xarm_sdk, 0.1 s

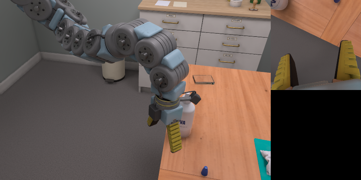R 356 -563 887, 0 0 -100, 0 -100 0, 92. Base. Camera 35 -964 1416, 40 71 -58, 87 -49 0
arm.set_servo_cartesian([355.5, -563.1, 886.7, 180.0, 0.0, 0.0])
arm.set_gripper_position(849)
base.move(0.0, 0.0, 0.0)

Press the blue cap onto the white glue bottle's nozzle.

arm.set_servo_cartesian([357.7, -565.4, 885.3, 178.7, -0.8, -1.5])
